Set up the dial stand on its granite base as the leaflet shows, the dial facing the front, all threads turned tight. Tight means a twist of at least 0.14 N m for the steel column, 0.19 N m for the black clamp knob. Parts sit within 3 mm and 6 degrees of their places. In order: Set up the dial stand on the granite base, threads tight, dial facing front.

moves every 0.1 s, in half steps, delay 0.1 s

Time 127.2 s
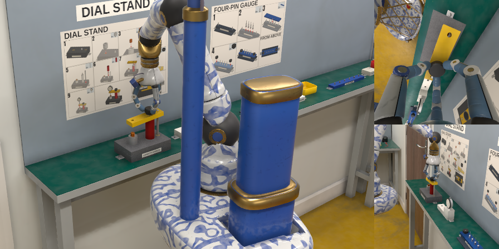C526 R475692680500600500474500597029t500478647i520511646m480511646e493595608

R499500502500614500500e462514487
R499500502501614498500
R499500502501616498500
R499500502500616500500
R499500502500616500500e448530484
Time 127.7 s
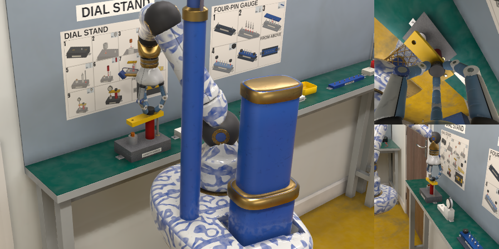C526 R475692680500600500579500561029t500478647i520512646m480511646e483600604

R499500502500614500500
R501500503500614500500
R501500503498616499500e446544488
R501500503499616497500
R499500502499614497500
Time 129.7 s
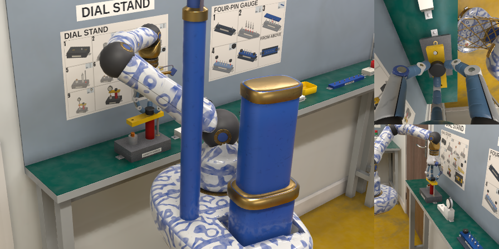C526 R475692680500600500501500400034t500476647i523513647m479513647e457624600

R500494500500434500500t500494500i504503500m496502500
R500492500500410500500i503502500m497501500e529462500
R502494501500394500500i501500500e535458501
R500498500500386500500m499500500
R500498500501384503500
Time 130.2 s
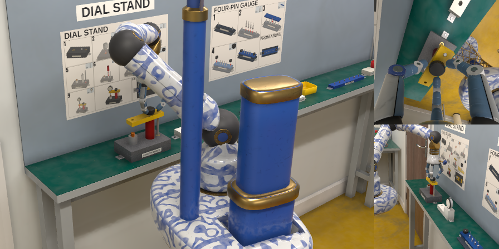C526 R475691680500600500575500434043t500470647i526515647m475515647e465614600

R500498500501384503500
R501498498500384500500
R500498500500384500500e547464509
R500498500502384501500
R500500500502384501500
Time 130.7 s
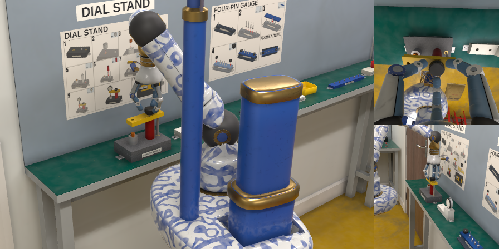C526 R475691680500600500593500536043t500470647i525515647m475515647e479602603

R501500498500384500500
R502498501500384500500e545476517
R500498500499384502500
R500498500499384502500
R500500500500386500500
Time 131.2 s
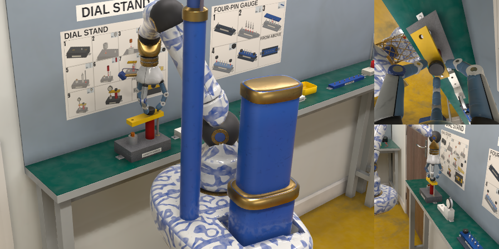C526 R475691680500600500510500599043t500470647i525515647m475515647e492596608

R500500500500384500500e526490510
R500498500500384500500
R500498500499384502500
R500500500499384502500
R500500500500384500500
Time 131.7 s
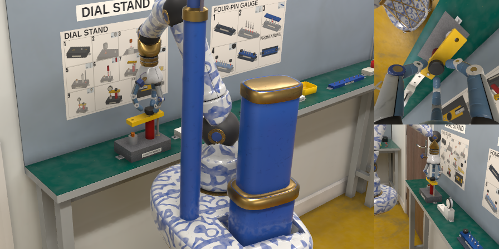C526 R475691680500600500417500555043t500470647i525515647m475515647e499593611

R500500500500384500500e513498506
R500500500499384502500
R500500500499384502500
R502498501502384501500
R500498500502384501500
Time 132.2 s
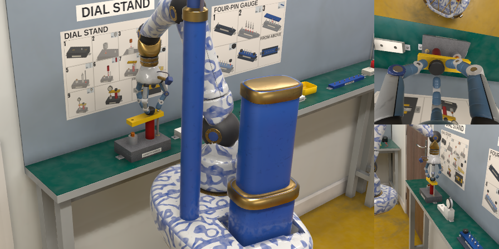C526 R475691680500600500412500452043t500470647i525515647m475515647e504593613

R501500498500384500500
R500502500500386500500e505498504
R500504500499390502500
R500506500500410500500
R502506501500436500500
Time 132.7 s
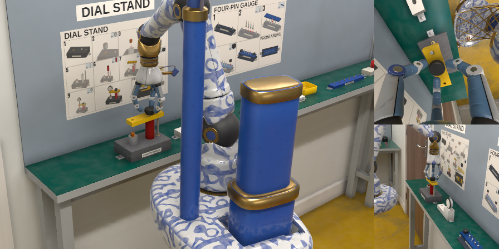C526 R475692680500600500494500400043t500470647i525515647m475515647e506592615

R501502498500466500500
hold
R500500500502498501500
hold
hold
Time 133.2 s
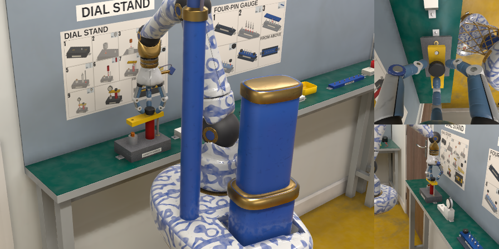C526 R475692680500600501509501400043t500470647i525515647m475515647e506592615

R500500500500504500500t500503500i497499500m503498500
R500500500500506500500t500506500i496498500m505497500
R500500500500506500500i496498500
R500500500500508500500t500506500i496497500m505497500
R500500500500520500500t500506500i496497500m505497500
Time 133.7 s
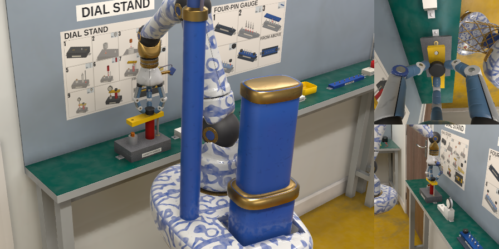C526 R475692680500600501504501400033t500476647i522513647m479512647e506592615

R500498500498538499500t500502499i498499499m502499499
R500500500498564499500t500511495i486493493m514491493
R500500500500588500500t500520489i474487485m525484484e488502492
R501498498500602500500t500527485i467483478m532480477
R501498498500610500500t500526486
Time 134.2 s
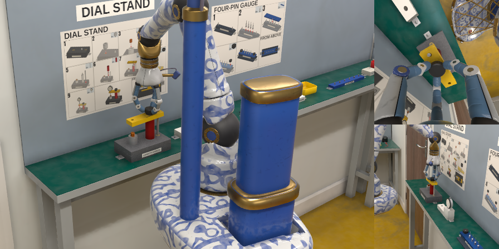C526 R475693680500600500443500418028t500478646i520511646m481511646e504593614

R500498500500614500500m531481478
R500498500500614500500t500525486
R500498500500614500500e482504491
R498498499498614499500
R498498499498614499500
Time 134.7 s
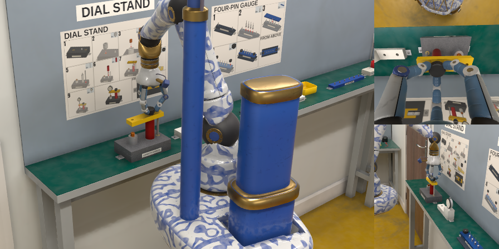C526 R475693680500600500401500510028t500478646i520511646m481511646e500593612

R498498499500614500500
R498498499500616500500
R497498501500616500500e475508488
R497498501500614500500
R497498501500614500500
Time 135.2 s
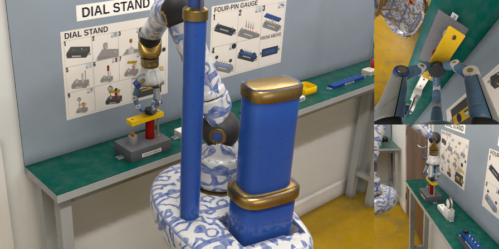C526 R475693680500600500461500592028t500478646i519511646m481511646e495595609

R499498502500614500500e465512486
R499498502498614499500
R499498502498614499500
R499498502501614498500e455522483
R499498502501614498500
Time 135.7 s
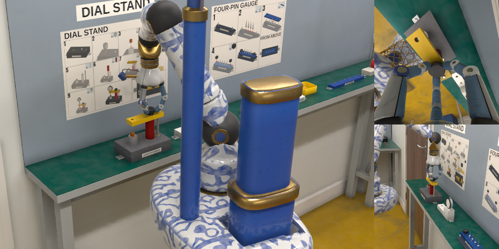C526 R475693680500600500562500578028t500478646i519511646m481511646e485599605

R499498502500614500500
R499500502500614500500e448536484
R499498502500614500500
R499498502500608500500
R501500503498598499500
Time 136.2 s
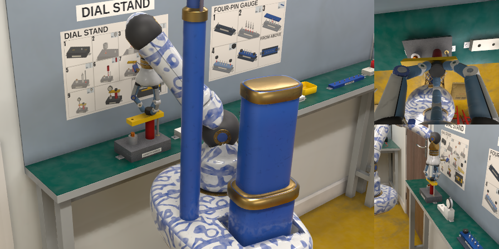C526 R475693680500600500597500476028t500479646i519512646m481511646e472608601

R499498502498584499500
R501498503500570500500e467532495
R502498501500558500500
R500498500500548500500
R500498500500540500500
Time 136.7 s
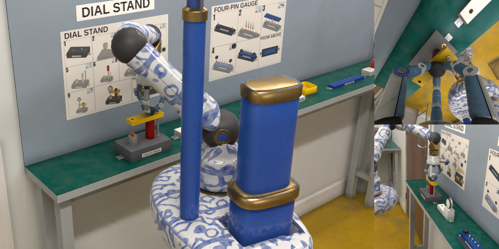C526 R475693680500600500571500429028t500479646i519512646m481511647e464615600

R500498500498532499500
R499498502498528499500
R502498501500526500500
R500498500500524500500
R500498500500522500500
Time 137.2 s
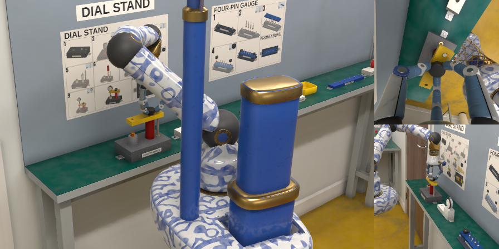C526 R475693680500600500549500413028t500479646i520512646m481511646e461619600

R500498500500522500500
R500498500500524500500
R500498500500524500500
R500498500500524500500
R500498500500524500500
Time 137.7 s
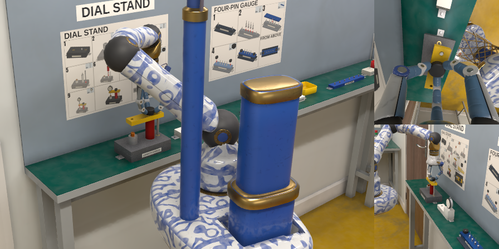C526 R475693680500600500529500404028t500479646i520511646m482512646e459621600

R500498500500524500500
R502498501500524500500
R502498501500524500500t500524487i467486479m529479477
R502498501500524500500
R500500500500522500500
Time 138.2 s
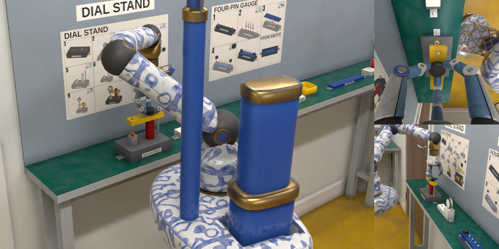C526 R475693680500600500506500400028t500479646i521510646m483513646e458623600

R500498500500518500500e490514502
R502498501500512500500i466487479m528477478
R502498501500510500500
R502498501500510500500i465489479m527476478
R502498501500510500500
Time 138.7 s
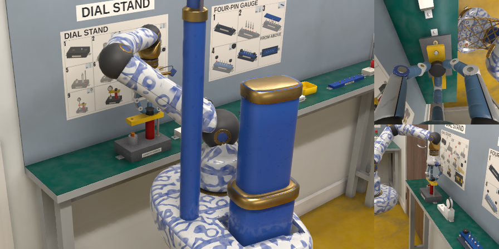C526 R475693680500600500497500400028t500479646i522509646m483513646e456626601

R502498501500508500500
R502498501500510500500
R500500500500500500500
Ri464490479m526475478
hold
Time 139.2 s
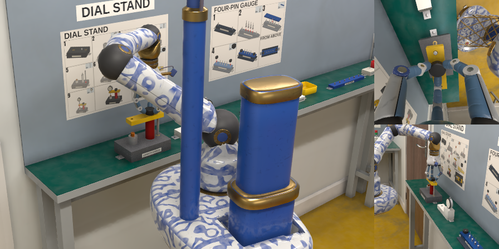C526 R475693680500600500495500400028t500479646i521510646m483513646e456626601

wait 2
R502500501500504500500t500522489i468487481m527479480
R502500501500506500500t500510496i484495494m512489494
R502500501500508500500t500499500i500500501m500499500
R502498501500508500500t500499500i500501500m499500500
R502492501t500499500i501501500m499500500
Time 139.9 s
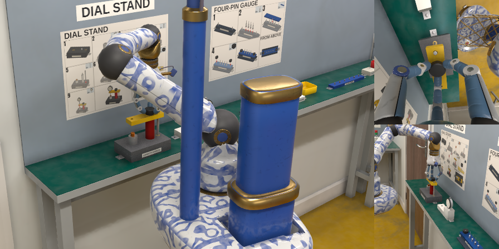C526 R475693680500600500492500400031t500477646i523510647m482514647e456626601

R502484501t500499499i501502499m499500499
R505472504500490500500t500497499i503502499m498500499
R511464510500476500500t500493500i504504500m493502499
R523462522500450500500t500494501m493501500
R534464531499424502500t500496501
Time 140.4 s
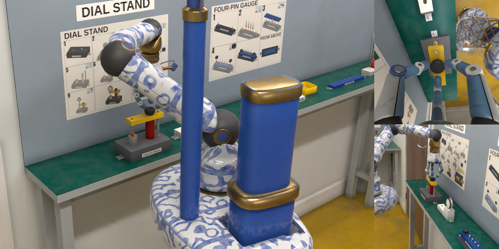C526 R477686681501600500504500400041t500472646i526513646m477516646e460621603

R540472537499406502500
R544480538502400501500i500501500
R544486538502398501500t500499500e551460537
R546490539502396501500
R545494541502396501500
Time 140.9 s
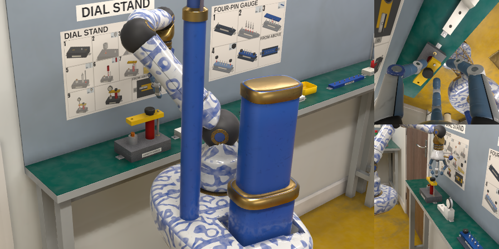C526 R489680693500600499586500449046t500469647i527515646m473516646e474608613

R545496541502396501500
R543498540502396501500
R543500540502398501500e544486538
R546502539502398501500e540492541
R546504539502396501500e540494541
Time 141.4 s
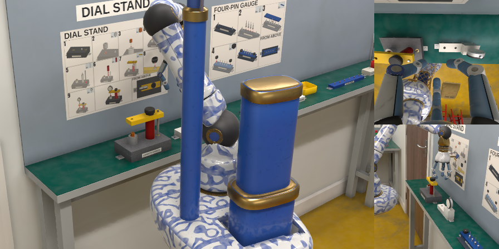C526 R500680702500600499595500533046t500469646i527515646m473516646e488603625

R545506541502396501500
R545508541502396501500
R545510541502396501500
R544510538502398501500
R544514538502398501500
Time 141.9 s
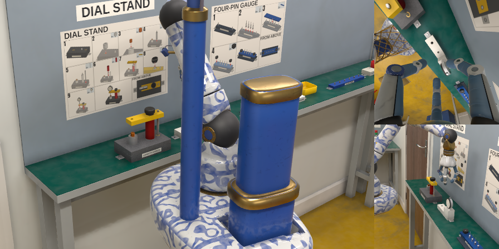C526 R512682713500600500526500597046t500469646i527515646m473516646e499603636

R542516537502400501500e528514540
R537518533502414501500
R529518527502432501500
R522518519502450501500
R516518514502464501500
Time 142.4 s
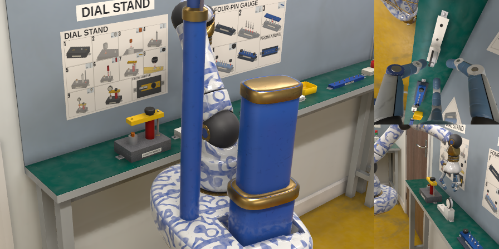C526 R522687722500600500450500587046t500469646i527515646m473516646e505607645

R508520506501480498500
R503520504501492498500
R500518500
R500512500
R500508500
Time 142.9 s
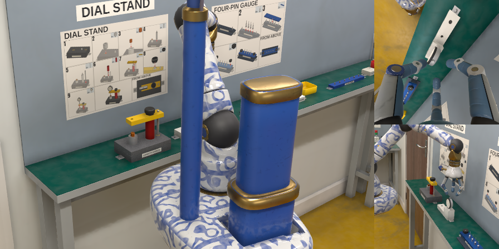C526 R524692723500600500439500579046t500469646i527515646m473516646e506608647

R500506500
hold
hold
hold
R501508498499498502500
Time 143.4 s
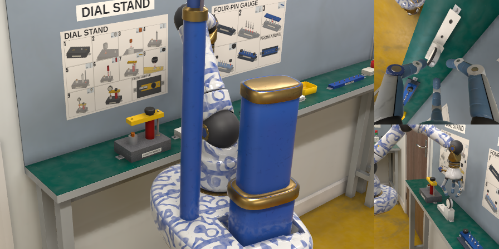C526 R524693723500600500439500579046t500469646i527515646m473516646e506608647

R504516497
R504526497500498500500
R501534498
R500532500
R502528501
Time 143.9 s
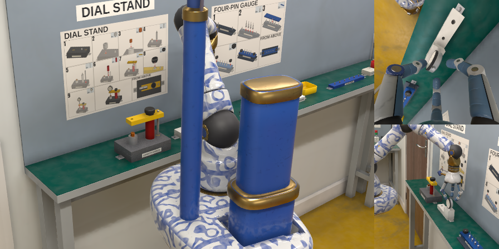C526 R524700723500600500438500579046t500469646i527515646m473516646e506610649

R501520498
R500512500
hold
R500502500
hold
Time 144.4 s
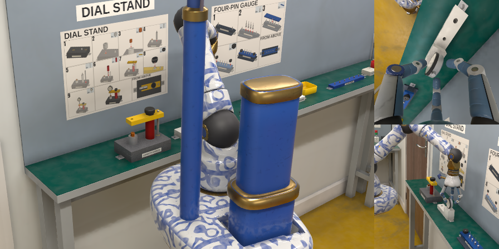C526 R524704723500600500438500579046t500469646i527515646m473516646e506610650

hold
Rt500503500i498499500m501499500
Rt500505500i496498500m503498500
hold
Rt500505500i496498500m503498500
Rt500505500i496498500m503498500
Rt500505500i496498500m503498500
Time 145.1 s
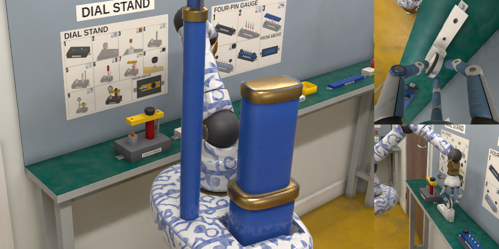C526 R524704723500600500438500579035t500476646i522513647m477513646e506610650

Rt500505500i496497500m503498500
Rt500505500i496497500m503498500
Rt500499500i496497500m503498500
Rt500499500i500499500m504498501
Rm504498500
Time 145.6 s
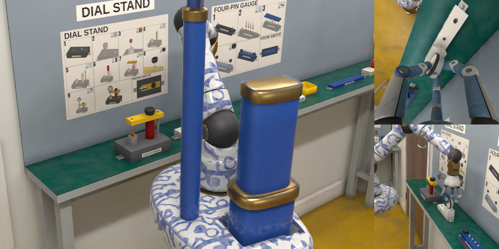C526 R524703723500600500438500579027t500478647i518510647m481511647e506610650

Rm504498500
Rm505497500
hold
Rm505497500
Rt500506498i493497498m505496497
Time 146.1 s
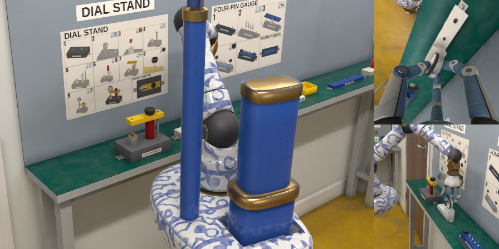C526 R524704723500600500438500579025t500478647i519510647m486509647e506610650

Rt500512495i487493494m510493493
Rt500516493i483491491m514490490
R500498500i489491493m511490492
R500490500t500516493i495492496m508489494
R500480500t500515493i499492498m505489495
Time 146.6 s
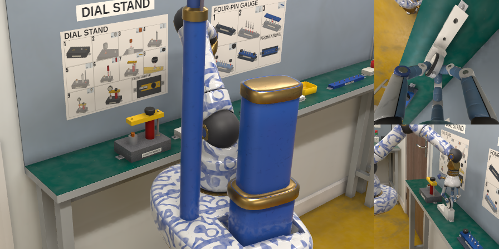C526 R524703723500600500438500579012t500479647i508508643m493508644e506610649

R500468500i499491498
R500452500m504488496
R500426500e501486483
R497406496i499491498m502487496
R477400483
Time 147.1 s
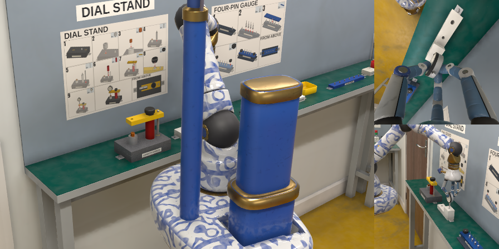C526 R524690723500600500438500579012t500479647i509507643m494508644e507606645

R455408463
R433426444i501491498m501487496
R420444431
R413458426
R410466424
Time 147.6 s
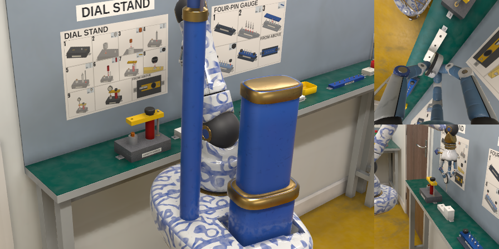C526 R509670710500600501438499579012t500478647i509506643m493506644e506596627

R407474425t500517492i502491499m500488496
R406478423
R404482422
R404486422
R406492423
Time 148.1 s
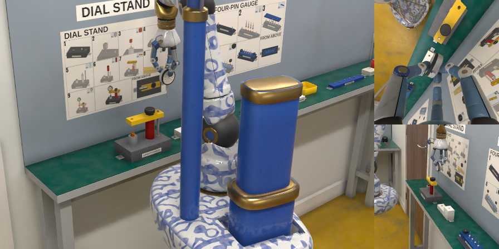C526 R481663688500600501438499579012t500478647i509506644m493506644e510591612

R411498427
R425504438
R440510450497500501500
R457514464
R472518476
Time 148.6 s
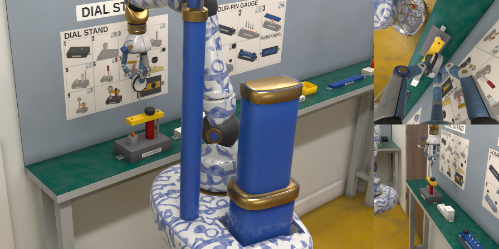C526 R463664674500600500438500579012t500478647i509506644m493506644e509590607

R484520486t500518491i503491498m500488497
R494518495e488502497
R498514499
R500512500
R502508501
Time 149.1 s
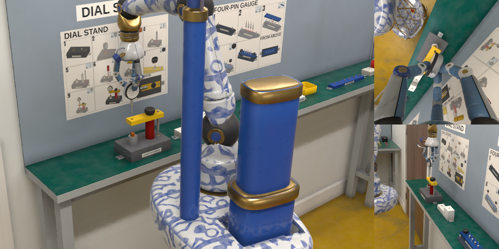C526 R460669671500600500438500579012t500478647i509506643m493507644e507591607

R500506500
hold
hold
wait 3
R500500500498502499500
R501504503
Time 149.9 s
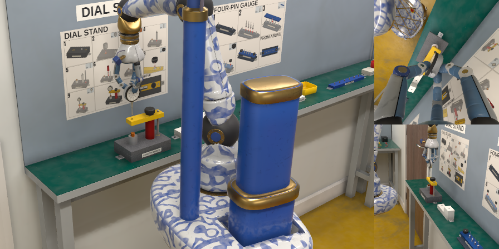C526 R460670671500600500438500579012t500478647i509506643m493507644e507591607

R500508504496504500500
R502508505493506501500
R502508505493506501500
R501510503
R500510500
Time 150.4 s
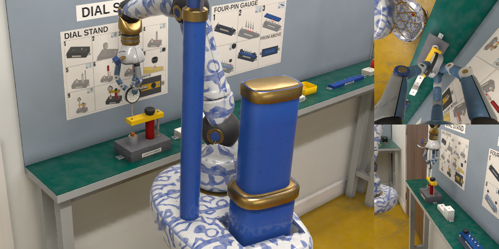C526 R460673672499600495442504581012t500478647i509506643m493507644e504592609

R500510500
R500510500
R500510500
R500510500
R500510500
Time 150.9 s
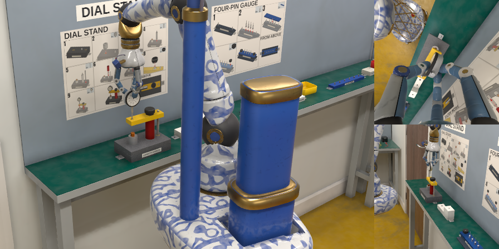C526 R460676672499600495442504581012t500478647i509506643m493507644e503592609

R500510500
R501510498
R501508498
R500508500
R500510500
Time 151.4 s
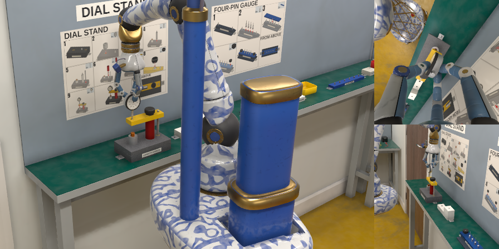C526 R460679672499600495442504581012t500478647i509506643m493507644e503592610

R500510500
R502510501
R502510501
R500508500
R500508500
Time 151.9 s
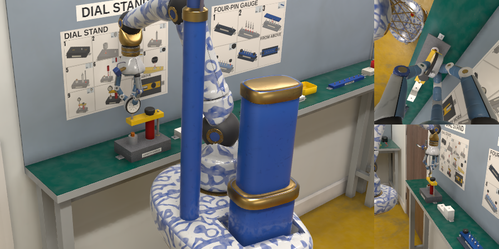C526 R460682672499600495442504581012t500478647i509506643m493507644e502593610

R500510500
R501510498
R504510497
R504508497
R501508498
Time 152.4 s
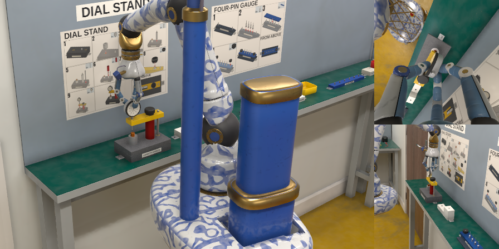C526 R460685672499600495442504581012t500478647i509506643m493507644e501593610

R500508500
R500506500
hold
R500502500
hold
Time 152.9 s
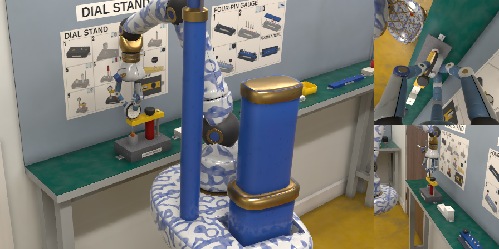C526 R460686672499600495442504581012t500478647i509506643m493507644e501593611

hold
Rt500514494i501494500m502495498
Rt500505498i501498500m500497499
Rt500499500i501500500m499500500
Rt500498500i501500500m498500500
Rt500498500i502501500m497500500
